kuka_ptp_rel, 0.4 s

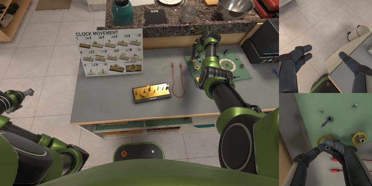R joints 21 48 36 19 -48 150, 748 -455 58, 0 0 -100, -100 -1 0, 0, tips 0 -8 146, 12 8 147, -12 6 147. L joints 59 3 132 49 -106 91, 389 535 236, 39 38 -84, 70 -71 0, 67, tips 0 43 145, 12 -41 147, -12 -41 147. Torso joints 637. Base. Camera 97 -5 822, 44 -3 -90, -7 -100 0

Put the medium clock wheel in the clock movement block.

R: PTP_REL {A1 -0.07, A2 -0.85, A3 3.73, A4 -0.82, A5 -2.72, A6 1.26}
L: GRIP(66.5)
